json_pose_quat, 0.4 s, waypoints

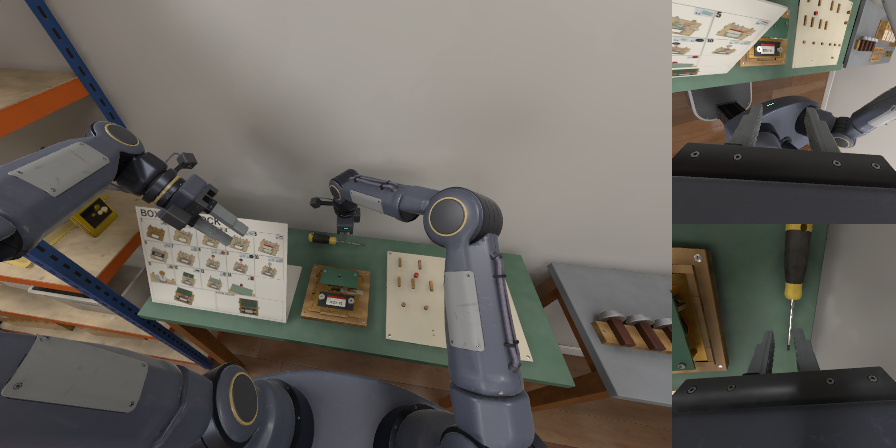R 584 63 958, 14 2 -99, 98 13 14, 23. L 335 260 1209, -2 -66 -75, 0 -75 66, 50. Base. Camera 51 13 1589, 66 10 -74, 14 -99 0
{"right": {"position": [0.584, 0.063, 0.958], "rotation": [0.046, 0.659, 0.749, 0.053], "gripper": 0.023}, "left": {"position": [0.335, 0.260, 1.209], "rotation": [0.353, 0.936, -0.004, -0.009], "gripper": 0.050}, "base": [0.000, 0.000, 0.000]}

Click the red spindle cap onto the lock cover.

{"right": {"position": [0.537, -0.085, 0.944], "rotation": [0.016, 0.564, 0.825, 0.024]}, "left": {"rotation": [0.352, 0.936, -0.004, -0.009]}}
